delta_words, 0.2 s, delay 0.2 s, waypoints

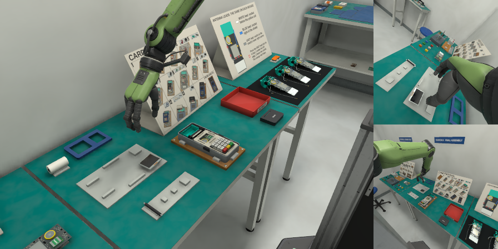R -113 455 678, 0 100 0, -55 0 -84, 66, tips 15 7 124, 24 87 126, 6 87 125, -10 40 67. Base. Camera 1443, 0 57 82, 100 0 0

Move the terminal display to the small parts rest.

R down 8 tipaway 0 close 1t500500500i500500500m500500500r500500499 B500500500
